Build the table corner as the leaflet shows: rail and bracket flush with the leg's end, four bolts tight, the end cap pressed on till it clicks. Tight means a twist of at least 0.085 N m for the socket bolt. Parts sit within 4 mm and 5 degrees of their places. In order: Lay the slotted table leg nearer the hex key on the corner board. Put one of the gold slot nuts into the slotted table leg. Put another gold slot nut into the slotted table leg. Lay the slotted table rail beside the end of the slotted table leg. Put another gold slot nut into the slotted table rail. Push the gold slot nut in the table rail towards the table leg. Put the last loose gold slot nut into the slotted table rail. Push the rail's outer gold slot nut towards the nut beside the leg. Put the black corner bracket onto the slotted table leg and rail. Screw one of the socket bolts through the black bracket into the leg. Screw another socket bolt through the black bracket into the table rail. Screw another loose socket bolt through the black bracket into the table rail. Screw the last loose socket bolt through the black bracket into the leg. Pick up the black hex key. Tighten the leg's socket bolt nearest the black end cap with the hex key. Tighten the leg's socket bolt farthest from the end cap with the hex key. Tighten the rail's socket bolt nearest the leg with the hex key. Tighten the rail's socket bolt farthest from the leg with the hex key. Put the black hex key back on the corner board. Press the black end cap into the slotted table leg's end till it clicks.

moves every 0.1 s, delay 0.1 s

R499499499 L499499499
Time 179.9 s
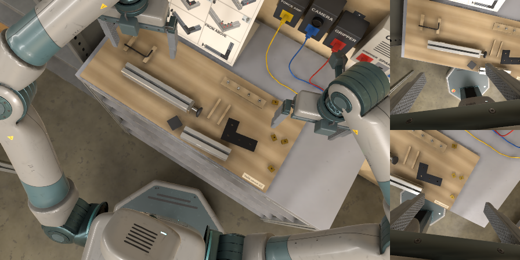C576 R565688295500600500598500478128e604661231 L471673341500600500598500478128e407647303

L498500499
hold
Re502498501 Le498498502
Re503496501 Le496495503
R498500499e504494501 Le494492504
Re505493500 L499500499e493492504
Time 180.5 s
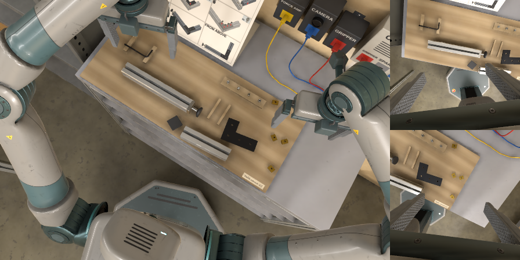C576 R565688295500600500598500478128e605660231 L470674341500600500598500478128e405645304

Re506493500 Le493490505
Re506491500 Le492489505
Re507490501 Le491487506
Re508489500 Le490486506
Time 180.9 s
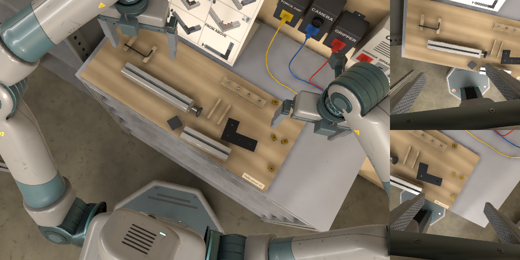C576 R565688295500600500598500478128e607657231 L471674341500600500598500478128e402641305

Re508488500 Le490484507
Re509487500 Le490483507
Re509486501 Le490482507
Re509486501 Le490481507
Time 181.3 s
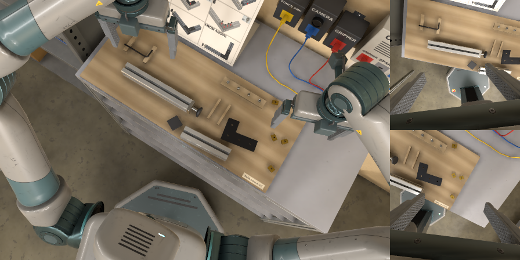C576 R565688295500600500598500478128e610653230 L471674341500600500598500478128e399635307

Re509485501 Le490481507
Re509485501 Le491481508
Re508485501 Le491482508
Re508485501 Le492482508
